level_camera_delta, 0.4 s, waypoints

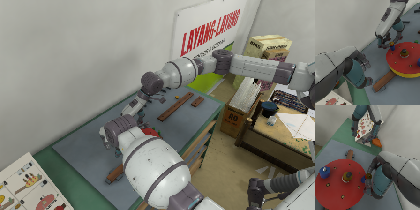R -76 726 710, 0 100 -1, -85 0 -53, 8, tips 21 37 133, 28 75 134, 8 56 87. L -135 676 532, 1 100 -1, 64 -1 -77, 34, tips 21 -31 153, 34 -85 154, 9 -86 154. Base. Camera 1677, 4 63 78, 100 -7 0

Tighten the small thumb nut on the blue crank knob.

R500500500500500500506t501497499i501506500m500500500 L500500500500500500499t500500500m500500500 B500500500
